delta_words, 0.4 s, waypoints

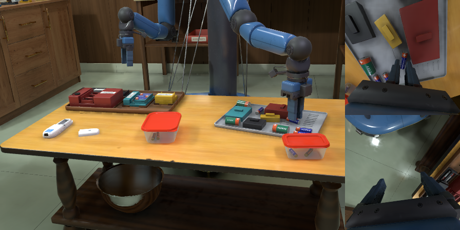R -248 399 1795, -7 99 -9, 36 -6 -93, 94. L 378 471 1160, 0 100 1, 84 -1 55, 18. Base. Camera 505, -2 36 93, 100 6 0

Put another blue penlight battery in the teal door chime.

R near 1 tipaway 0 L down 14 ccw 1 B500500500
